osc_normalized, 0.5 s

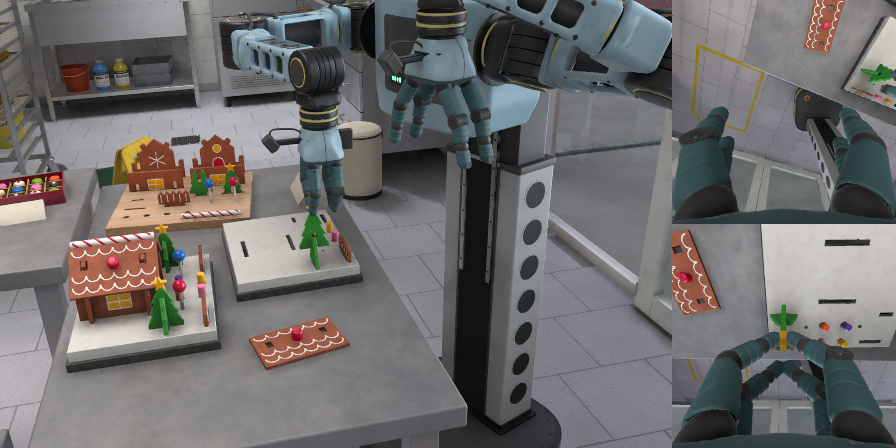R 382 76 140, 1 -1 -100, -34 -94 1, 2, tips 18 -10 131, 19 8 131, -19 4 131, -19 -7 130. L 358 328 300, 0 0 -100, 0 -100 0, 112, tips 19 66 131, 19 -66 131, -19 -66 131, -19 66 131. Base. Camera 916 945 563, -49 -77 -41, -83 56 -4

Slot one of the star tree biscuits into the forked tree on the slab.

[0.004, 0.002, -0.078, 0.000, 0.000, 0.000, 0.99, 0.000, 0.000, 0.000, 0.000, 0.000, 0.000, 0.000, 0.000, 0.000, 0.000, 0.000, 0.000, 0.000, 0.000, 0.000, 0.000, 0.000, 0.000, -1.00, 0.000, 0.000, 0.000, 0.000, 0.000, 0.000, 0.000, 0.000, 0.000, 0.000, 0.000, 0.000, 0.000, 0.000, 0.000]
